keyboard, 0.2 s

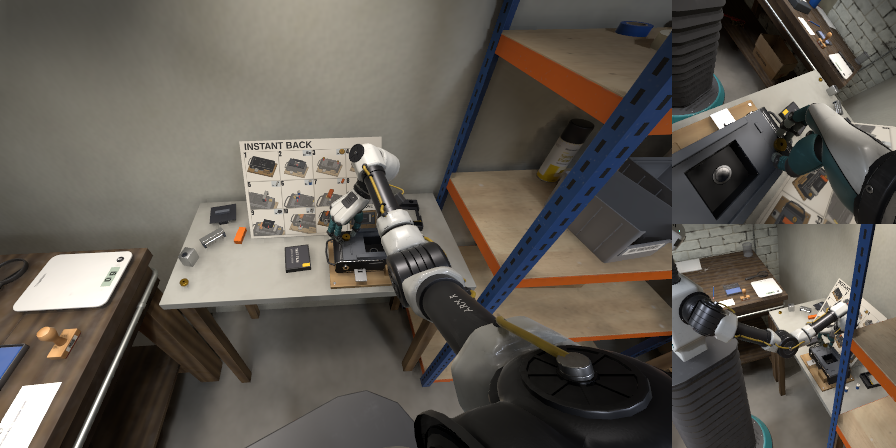R 29 599 530, 0 100 1, -88 0 -48, 26, tips 15 26 124, 24 68 125, 6 67 125, -10 41 66, -21 39 60. Base. Head -26 46. Camera 1537, 0 72 69, 100 0 0

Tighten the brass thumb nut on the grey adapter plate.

> q7 x1
